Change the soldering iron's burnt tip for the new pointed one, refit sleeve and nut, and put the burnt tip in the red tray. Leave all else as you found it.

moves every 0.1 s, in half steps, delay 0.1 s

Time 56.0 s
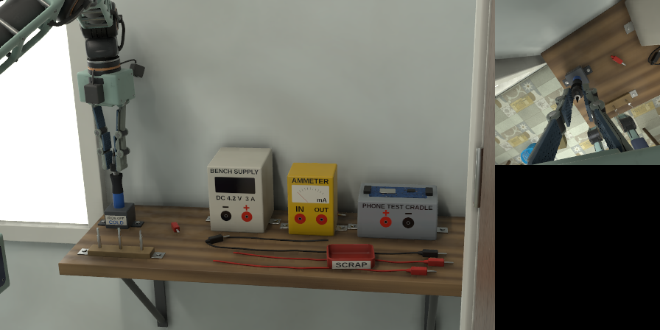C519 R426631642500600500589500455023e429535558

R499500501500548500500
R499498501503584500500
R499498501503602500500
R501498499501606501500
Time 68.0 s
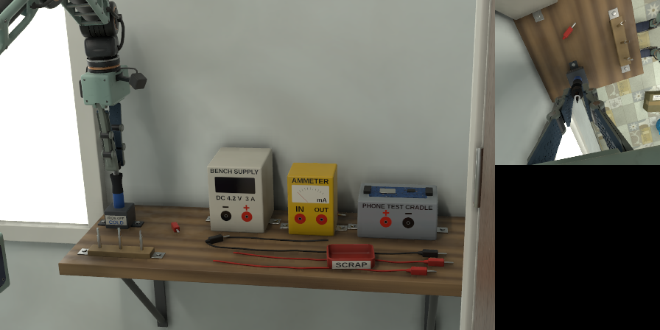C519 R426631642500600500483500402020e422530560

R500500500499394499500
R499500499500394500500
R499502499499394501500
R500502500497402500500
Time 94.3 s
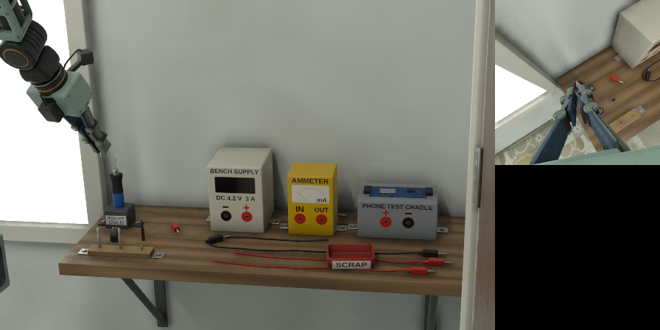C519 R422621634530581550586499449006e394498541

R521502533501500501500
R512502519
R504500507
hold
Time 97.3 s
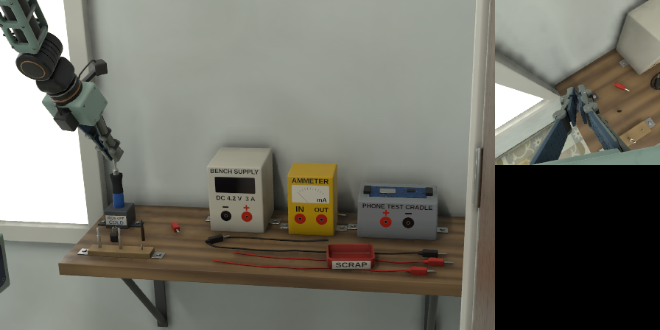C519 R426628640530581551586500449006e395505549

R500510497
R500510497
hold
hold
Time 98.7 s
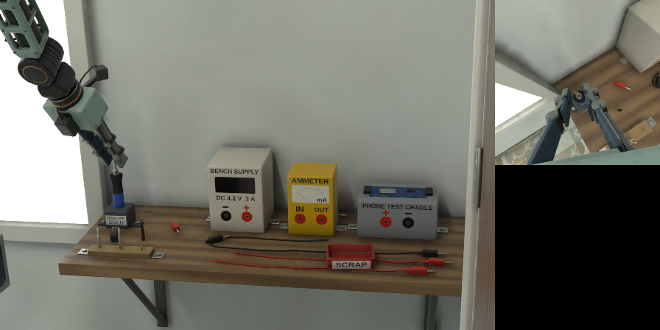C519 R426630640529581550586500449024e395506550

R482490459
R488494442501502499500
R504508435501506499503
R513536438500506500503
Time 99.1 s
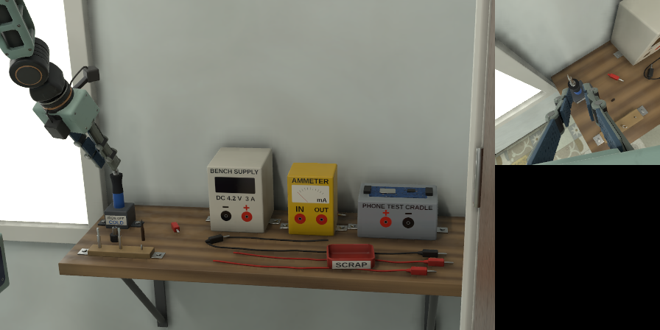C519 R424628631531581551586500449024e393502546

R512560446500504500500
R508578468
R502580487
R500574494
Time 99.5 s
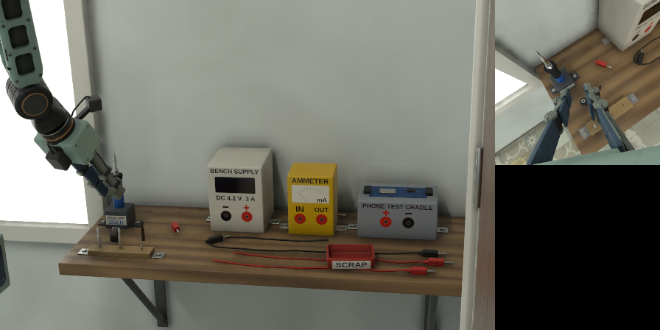C519 R426641621532580550585500447027e404505547

R500554500
R500528500
hold
hold
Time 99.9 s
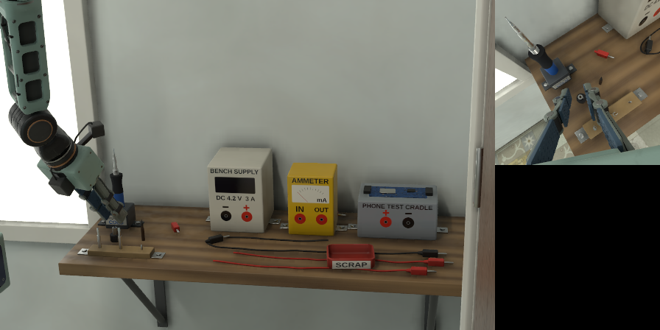C519 R426651621532580550585500447027e410514553

R501514499500502500496
R501528499
R501530499
R500526497
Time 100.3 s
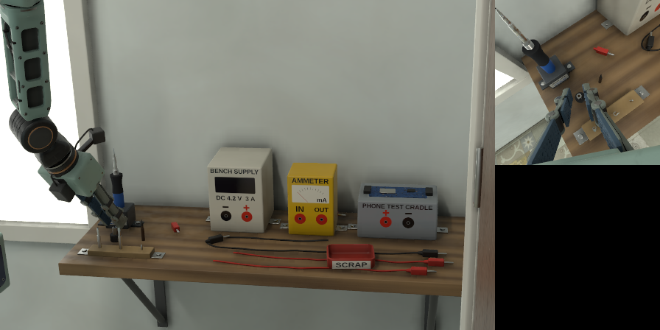C519 R426655621532580550584500446023e411516555

R500516497
hold
hold
R500498500499500501483
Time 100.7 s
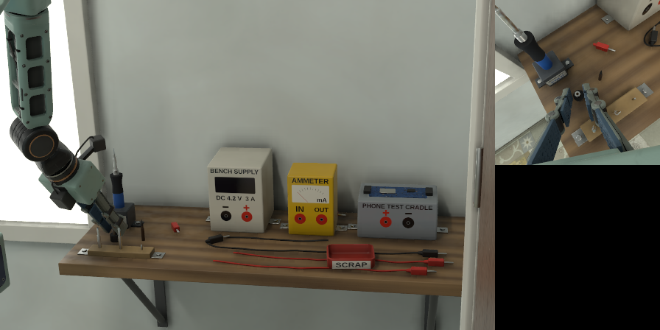C519 R426657621532580550584500446023e413519557

hold
hold
hold
hold
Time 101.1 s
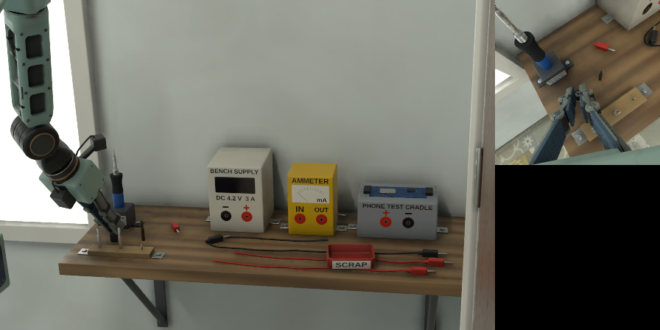C519 R426657621532581550584500446009e413519556

hold
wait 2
R500488500
R500472500
R499456501
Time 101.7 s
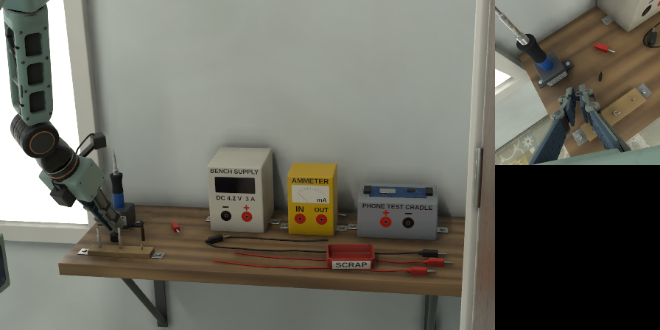C519 R426656621532581550584500446009e412518556

R497440503
R496422510
R493410515
R488404520
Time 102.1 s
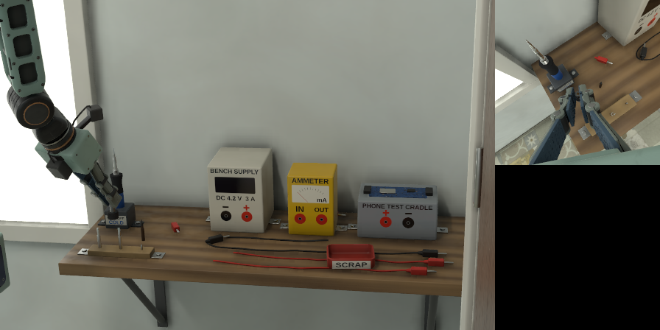C519 R425638623532581550584500446009e403505547

R488404522
R485408525501498499500
R485416528503496500500e474468458
R488432525e511478465
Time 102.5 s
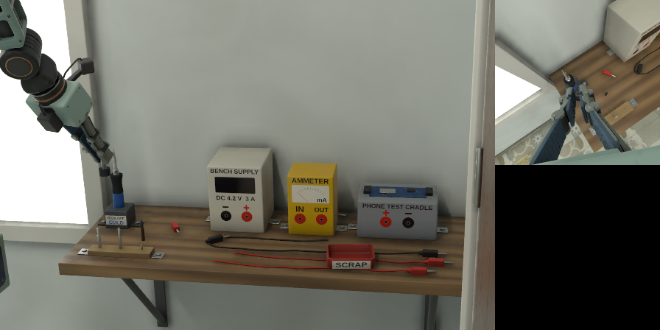C519 R423621627531581550585500447009e391497539

R493448521500496500500
R491470514
R496490504
hold
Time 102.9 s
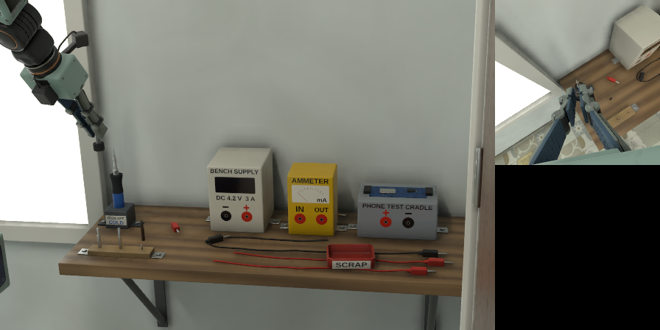C519 R421611630530581551586500449009e394493533

hold
R511502520
R520504539
R526506544
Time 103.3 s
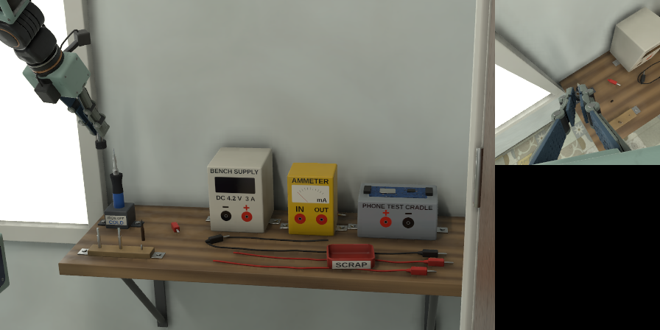C519 R422611633530581551586500449009e395494534

R525504540
R514510523501498499500
R505522509
R499528501
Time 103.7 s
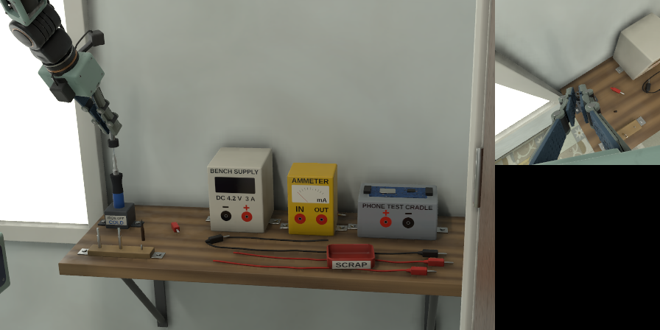C519 R426614640530581551586500449009e399498540

R499528499
R499516499
hold
R501500499
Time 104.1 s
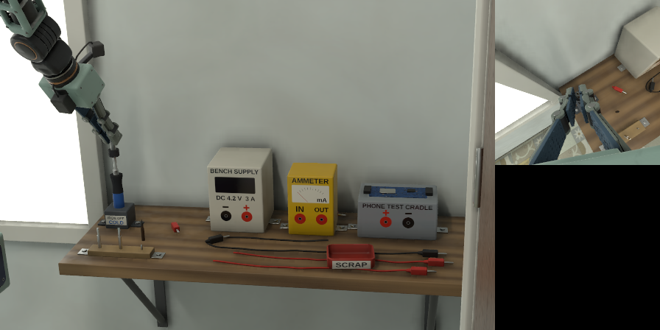C519 R426618640530580551586500449009e397500543

hold
hold
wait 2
R500504500
R500508500
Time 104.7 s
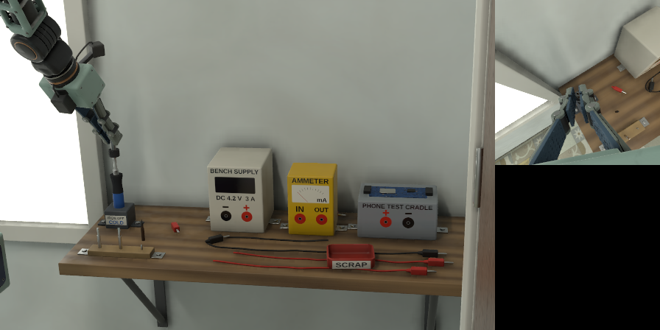C519 R426618640530580551586500449009e397500543

R500510500
R499510501
R499510501
R501510501
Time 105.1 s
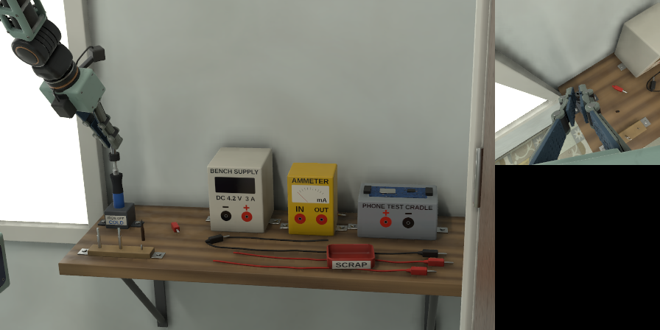C519 R426621640530580551586500449009e396501544

R500510500
R500510500
R500512500
R500512500
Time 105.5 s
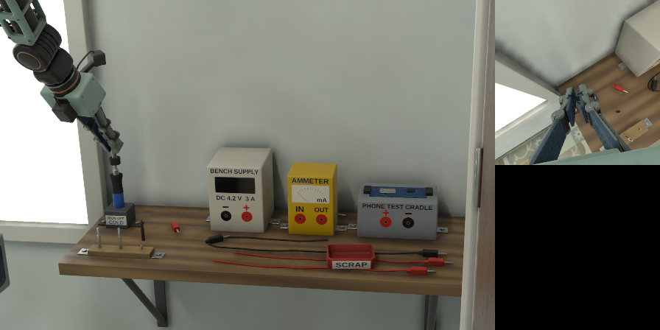C519 R426623640530580551586500449009e394502546

R500510500
R499510499
R500510500
R500512500
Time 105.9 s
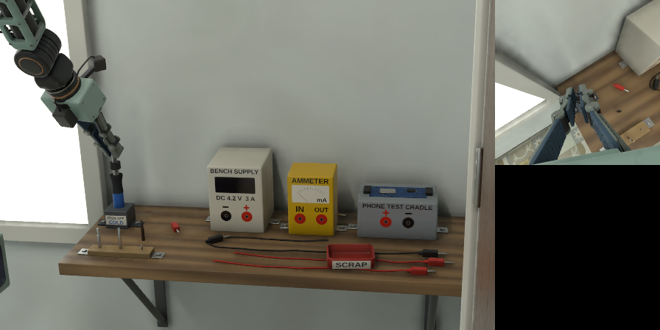C519 R426625640530580551586500449009e393503548

R500512500
R500510500
hold
R499502499
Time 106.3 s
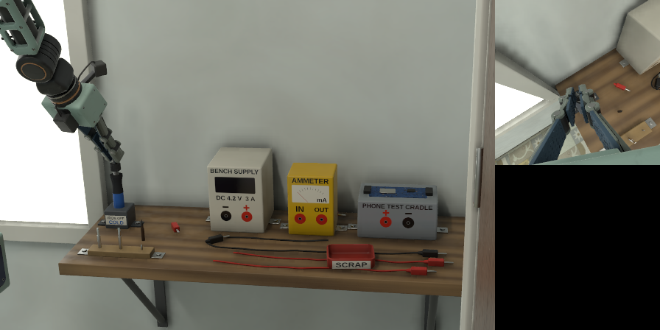C519 R426627640530580551586500449009e391505549

hold
hold
R500502500499500501500
hold
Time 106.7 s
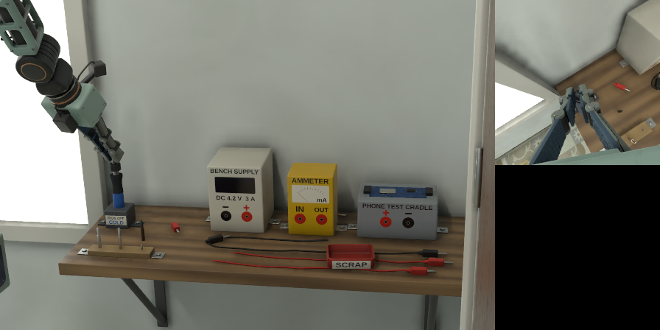C519 R426627640530580551586500449009e390505549

R500502500500500500521
hold
R500500500
hold
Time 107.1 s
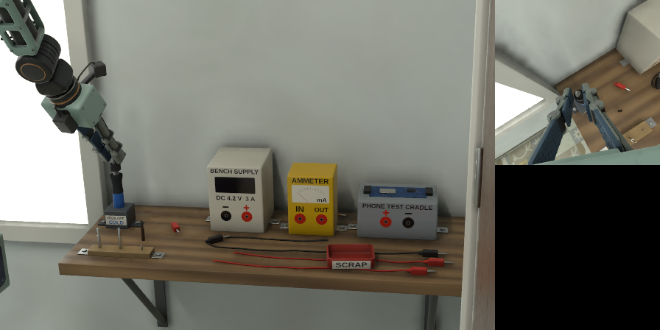C519 R426628640530580551586500449026e391505549

hold
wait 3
R503496503496500501500e524498496
R504492504489500505500e551498493
R506496503483498511500e585506488
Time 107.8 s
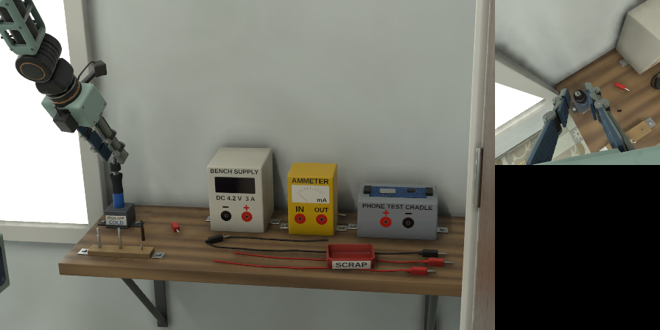C519 R426627640530581550586500449030e393505549

R501502501476496515500
R501502501471498516500
R500500503471498516500
R500502503471496516500
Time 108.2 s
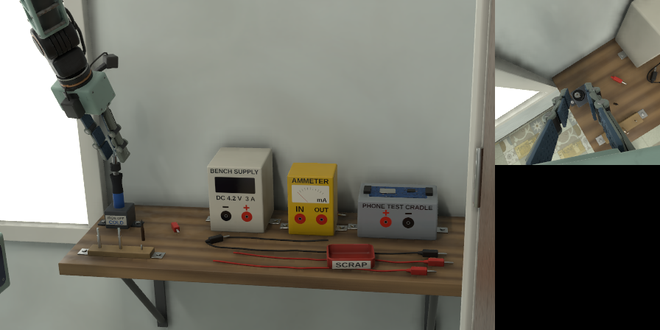C519 R427627641521591535587499450030e412508547

R500504503471496516500
R501506501471496516500
R501506501471496516500
R501506501476498515500
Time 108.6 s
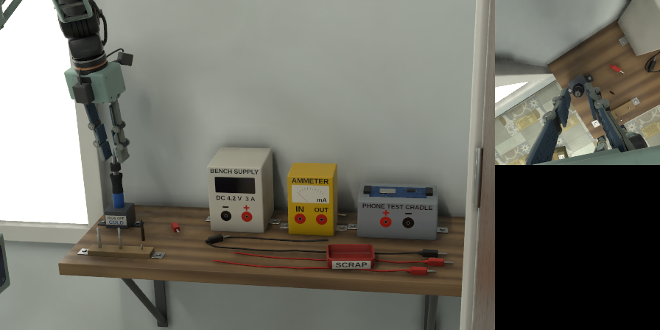C519 R426627642507599512588500453030e423523554

R499510501480498511500
R499518501489498505500
R500528500
R501520499
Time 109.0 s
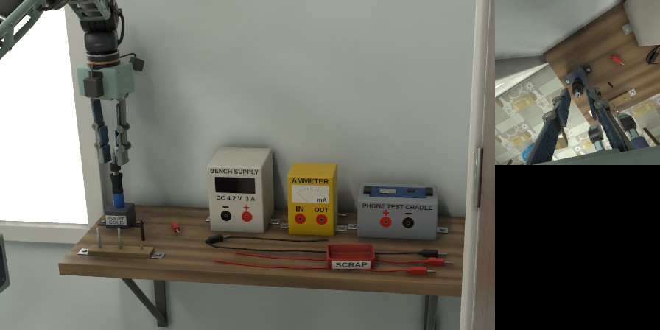C519 R426629642500600500589500455030e424531559

R500508500
hold
R500500500
hold
hold
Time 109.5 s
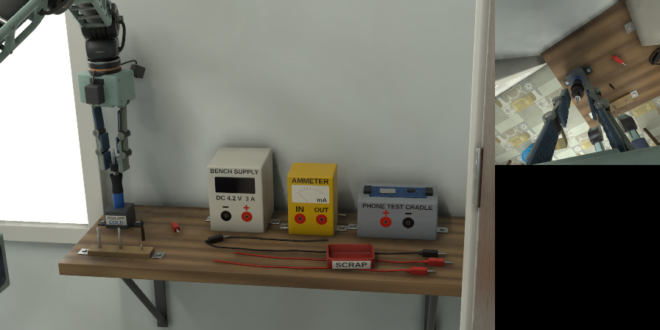C519 R426632642500600500589500454030e424532559

R500500500500500500482
hold
hold
hold
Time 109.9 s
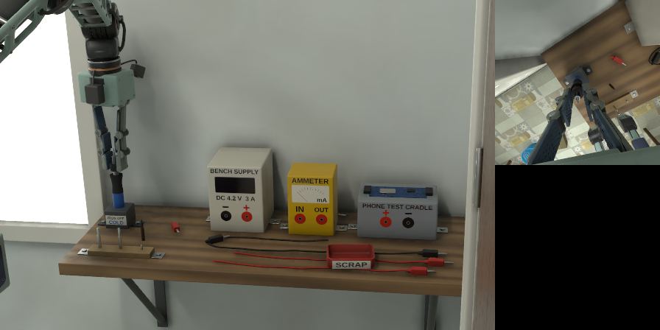C519 R426631642500600500589500454021e424532559

hold
R500502500
R500504500500506500490
R500504500500542500500
R500504500500582500500
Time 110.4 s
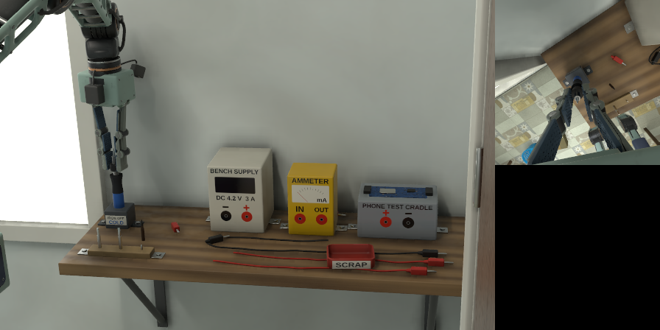C519 R426631642500600500588500453020e424532559

R500504500500602500500
R500504500501608501500
R500502500501608501500
R500502500501608501500
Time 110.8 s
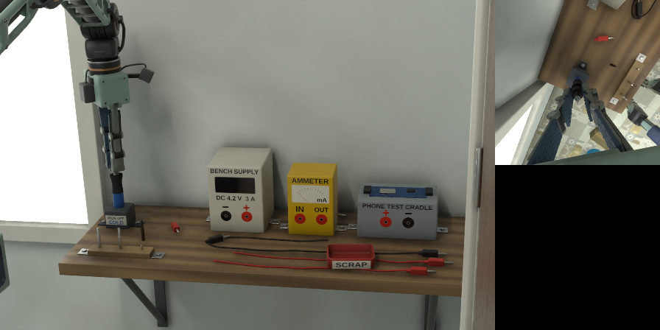C519 R426632642500600500538500408020e420530560

R500502500500608500500
R500502500500608500500
R500502500501606501500
R500502500501606501500
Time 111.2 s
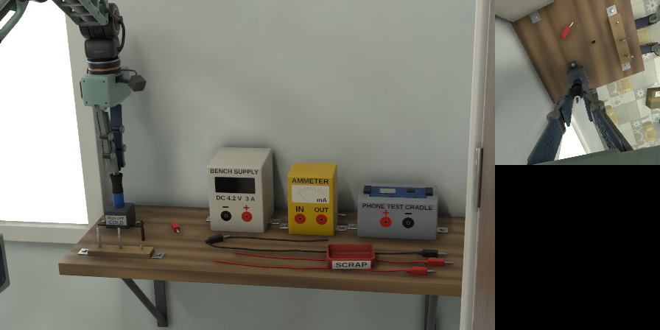C519 R426632642500600500450500413020e414528562

R500502500501608501500
R500502500500608500500
R500502500500608500500
R500500500500606500500
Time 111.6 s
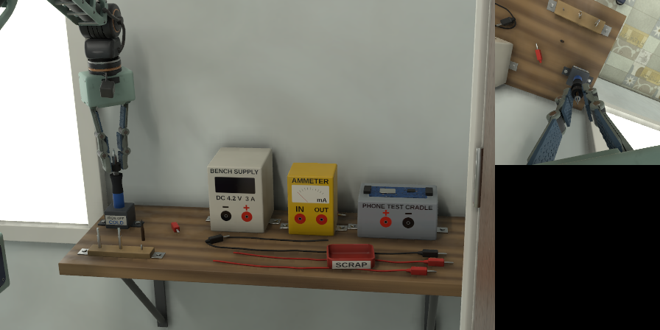C519 R426632642499600500406500466020e410528563

R500500500500606500500
R500500500503608500500
R500500500503606500500
R500500500501606501500
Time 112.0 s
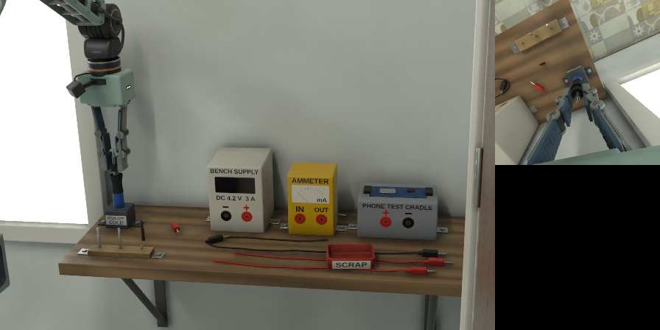C519 R426632642500600500411500545020e404527565

R500500500501606501500
R500500500501606501500
R500500500501608501500
R500500500501606501500
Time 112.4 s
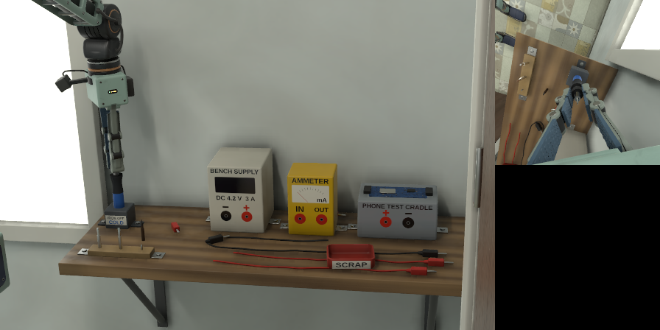C519 R426632642500600500470500595020e399528566

R500500500503606500500
R500500500503606500500
R499500501503606500500
R499498501503602500500
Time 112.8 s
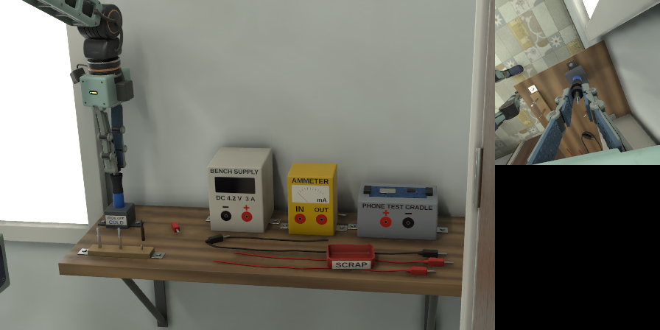C519 R426632642500600500548500588020e394529568

R499498501501568499500
R499498501501526499500
hold
hold
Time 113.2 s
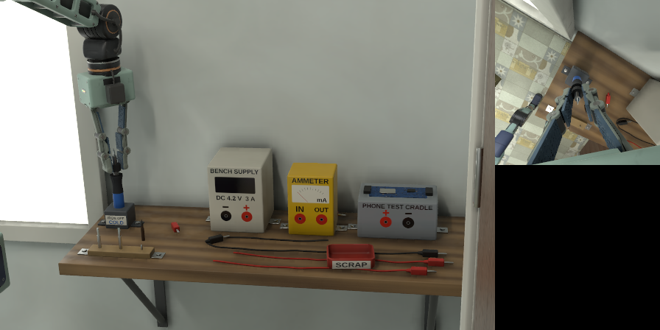C519 R426632642500600500584500554020e391530568

R500498500500496500510
R500496500500488500500
R500498500501452499500
R500500500500414500500
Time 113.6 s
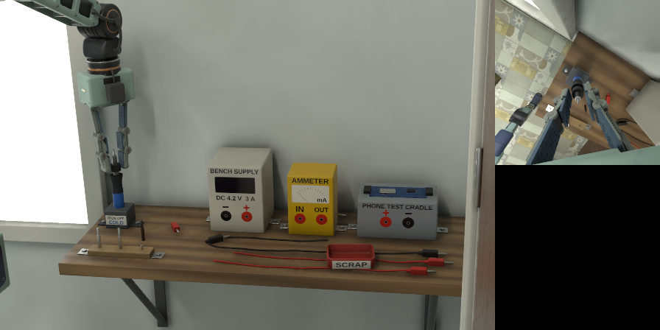C519 R426632642500600500582501557030e391530568

R501500499499398499500
R503500500499396499500
R500500500499396499500
R500500500499396499500
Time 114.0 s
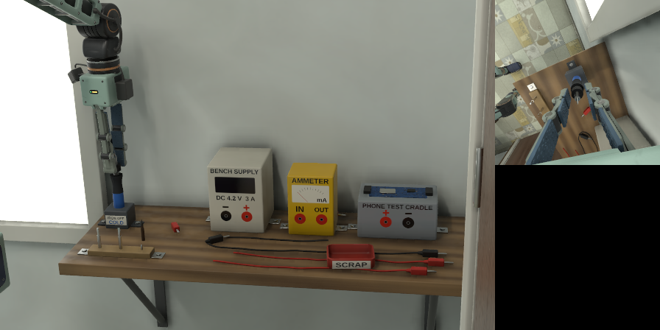C519 R426632642500600500525500597030e396528567

R500500500499394499500
R501502499497396500500
R500502500497396500500
R500500500500394500500
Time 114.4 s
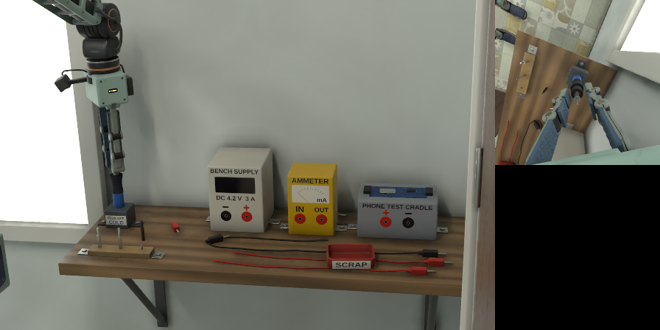C519 R426632642500600500449500586030e401527566

R500498500500394500500
R500500500499396499500
R500502500499394499500
R500502500499394499500
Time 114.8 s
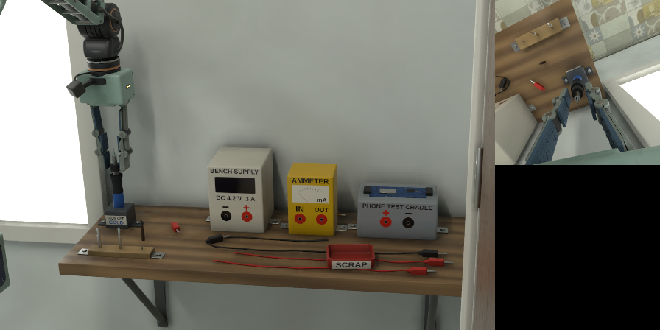C519 R426632642500600500403500524030e406527564

R501500499499396499500
R500500500497394500500
R500500500497396500500
R500500500500394500500
